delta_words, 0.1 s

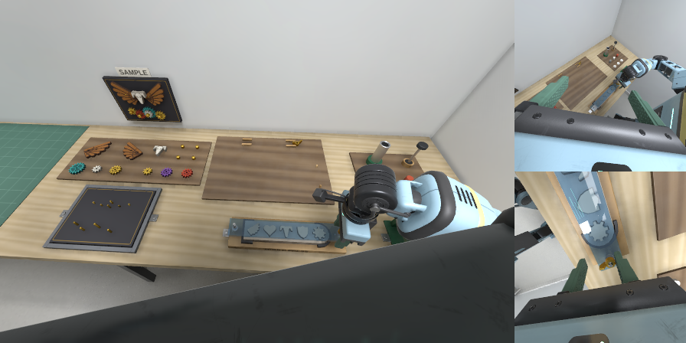R 217 524 214, 0 100 0, 20 0 98, 50. L -125 18 245, 66 64 41, 53 0 -85, 110. Base. Head -11 51. Camera 596, 0 78 63, 100 0 0

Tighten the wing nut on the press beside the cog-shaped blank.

R right 15 down 1 away 8 ccw 1 open 1 L right 1 B500500500
